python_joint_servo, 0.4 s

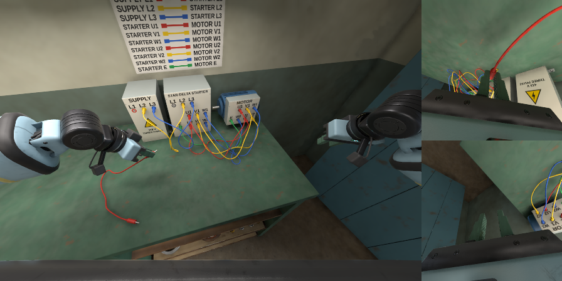R joints 64 63 -26 121 56 -97 51, 501 -389 1007, 48 -11 -87, 22 97 0, 26. L joints 102 63 -83 122 74 -61 20, 495 219 957, 38 -33 -86, 65 76 -1, 10. Torso joints 436. Base. Head 0 46. Camera 178 0 1348, 70 0 -72, 0 -100 0
right.servo_j([1.113, 1.099, -0.460, 2.120, 0.976, -1.697, 0.882])
right.gripper.move(0.026)
left.servo_j([1.782, 1.096, -1.448, 2.121, 1.300, -1.072, 0.357])
left.gripper.move(0.010)
torso.move(0.436)
base.move(0.000, 0.000, 0.000)
head.move(0.000, 0.801)

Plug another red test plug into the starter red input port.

right.servo_j([1.111, 1.100, -0.459, 2.120, 0.976, -1.695, 0.881])
left.servo_j([1.876, 0.811, -1.419, 1.954, 1.128, -1.336, 0.925])
left.gripper.move(0.000)
